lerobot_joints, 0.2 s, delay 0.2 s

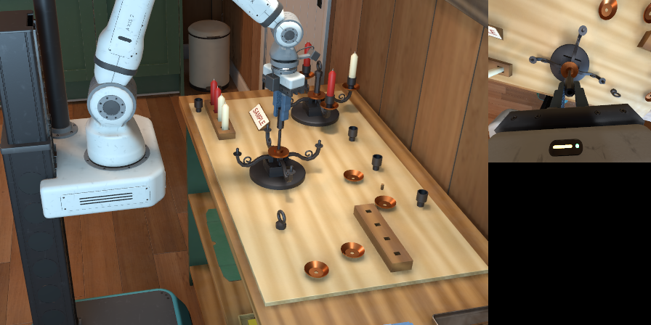R joints 7 12 120 0 48 -29, 475 -49 198, -1 0 -100, 38 -92 0, 17. Torso joints 489. Base. Camera -6 -1535 998, 22 83 -52, 97 -24 3
{"j1.pos": 6.8, "j2.pos": 11.9, "j3.pos": 120.4, "j4.pos": 0.1, "j5.pos": 48.0, "j6.pos": -29.3, "grip.pos": 16, "t1.pos": 488.6, "forward.pos": 0.0, "left.pos": 0.0, "turn_left.pos": 0.0}

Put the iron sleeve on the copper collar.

{"j1.pos": 7.4, "j2.pos": 11.3, "j3.pos": 122.2, "j4.pos": 1.3, "j5.pos": 45.2, "j6.pos": -30.8, "grip.pos": 8, "t1.pos": 488.7, "forward.pos": 0.0, "left.pos": 0.0, "turn_left.pos": 0.0}
